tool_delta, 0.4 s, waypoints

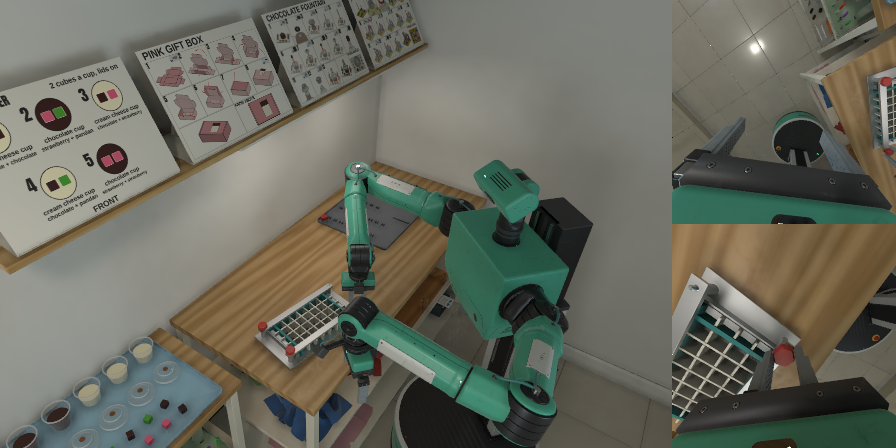R 100 1254 1261, 0 100 0, 100 0 6, 30. L 67 1010 759, 0 100 0, -25 0 97, 110. Base. Camera 1329, 1 59 81, 100 -2 0

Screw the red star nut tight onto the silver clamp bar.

R501501500501500599470 L500500500500500500500 B500500500
